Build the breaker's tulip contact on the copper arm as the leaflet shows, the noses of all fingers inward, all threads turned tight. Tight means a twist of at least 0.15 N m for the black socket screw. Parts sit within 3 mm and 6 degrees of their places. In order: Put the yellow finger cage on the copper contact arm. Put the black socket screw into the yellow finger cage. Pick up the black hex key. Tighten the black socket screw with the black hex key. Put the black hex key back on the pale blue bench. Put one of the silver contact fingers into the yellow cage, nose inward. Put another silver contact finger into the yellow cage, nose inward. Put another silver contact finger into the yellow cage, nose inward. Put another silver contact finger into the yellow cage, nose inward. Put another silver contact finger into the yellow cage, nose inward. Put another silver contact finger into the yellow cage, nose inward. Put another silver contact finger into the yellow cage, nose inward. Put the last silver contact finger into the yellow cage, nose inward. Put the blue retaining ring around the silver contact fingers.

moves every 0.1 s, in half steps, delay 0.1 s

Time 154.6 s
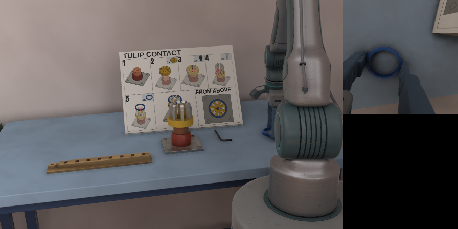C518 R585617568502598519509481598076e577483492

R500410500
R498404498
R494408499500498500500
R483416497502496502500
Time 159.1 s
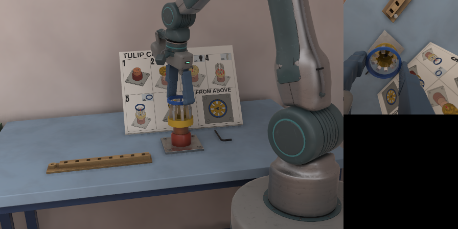C518 R500582551489598515444481581076e558478471

R502500497498500499500
R501502498
R501504498
R504506498
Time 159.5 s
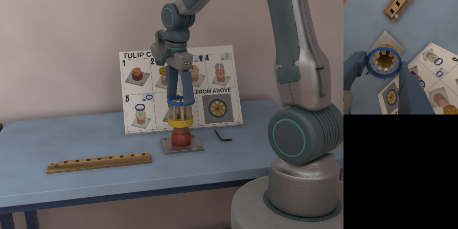C518 R500583551490598515444482581076e557478471

R504508498
R503510499
R501510498
R502508497
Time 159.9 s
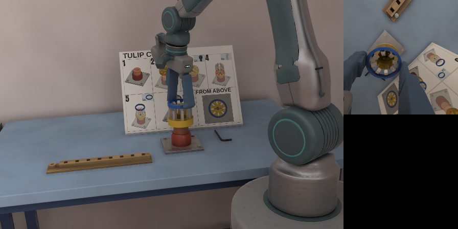C518 R500585551490598515444482581076e557478472

R502506497
hold
hold
hold
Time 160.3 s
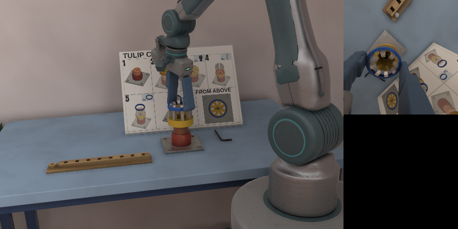C518 R500587550490598515444482581076e556478473

R503498499500500500514
hold
hold
hold
hold
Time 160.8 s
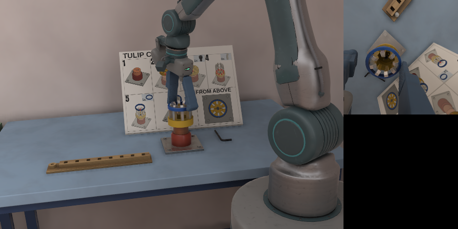C518 R500587550490598515444482581090e556478473

hold
R500488500
R499472502
R500456500502500501500
R506442494503500502500
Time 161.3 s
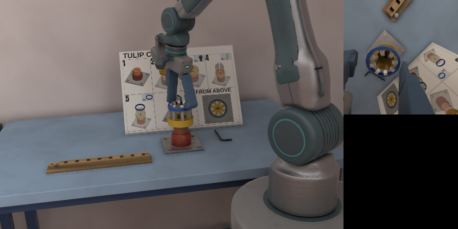C518 R500584551490598515444482581090e557478472

R513434482509500505500
R523434470514500511500
R529434459518500513500
R532434456520500514500
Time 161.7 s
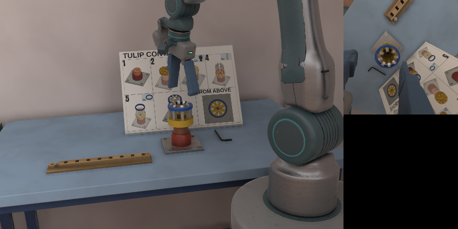C518 R502571548485597521445475579090e564475462

R523450467515500511500
R511476483
hold
R499500502500500500500
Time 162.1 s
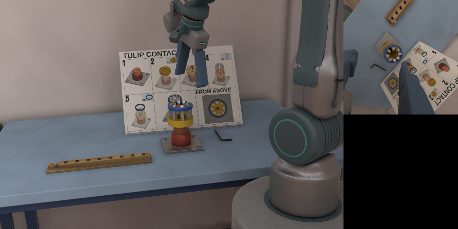C518 R507561541478593531447462576090e575474448

hold
hold
hold
hold
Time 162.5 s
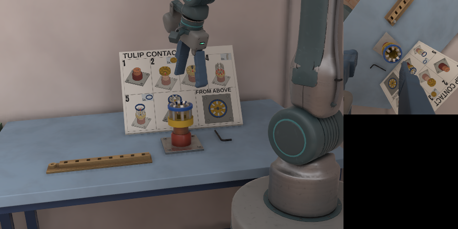C518 R506562541478593531447462576090e575474448

hold
hold
hold
hold
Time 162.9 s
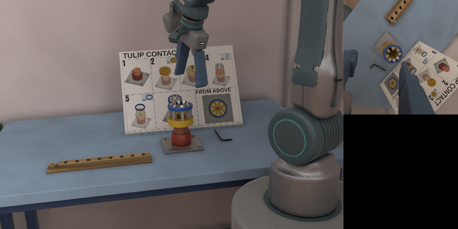C518 R506562541478593531447462576090e575474448

hold
hold
hold
hold
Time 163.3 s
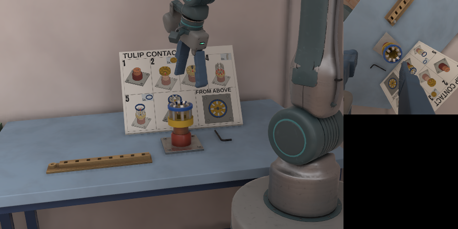C518 R506562541478593531447462576090e575474448

done
